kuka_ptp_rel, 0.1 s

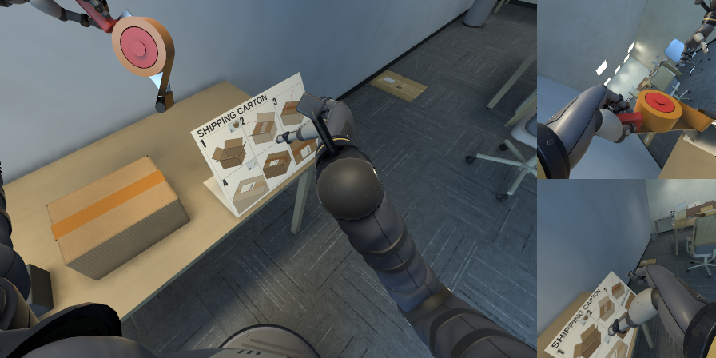R joints 33 5 -47 132 -18 -93 95, 504 25 389, 58 62 -53, 80 -57 21, 96, tips 15 -12 123, 21 105 125, 4 107 125, -13 107 121, -28 104 102. L joints 67 55 -13 51 119 -93 -76, 594 453 506, 50 -52 -69, -16 72 -67, 16, tips 15 -28 125, 22 -60 125, 4 -59 126, -12 -57 121, -27 -57 108. Torso joints 751. Base. Head 12 53. Camera 124 15 694, 59 12 -80, 20 -98 0

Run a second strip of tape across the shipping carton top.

R: PTP_REL {A1 0.01, A2 -0.03, A3 -0.05, A4 0.03, A5 -0.06, A6 -0.06, A7 -0.01}
L: PTP_REL {A1 -0.03, A2 0.05, A3 0.04, A4 -0.03, A5 0.03, A6 -0.05, A7 -0.04}
L: GRIP(1.2)
SET_base({forward -3.9, left 0.1, turn_left -2.05})
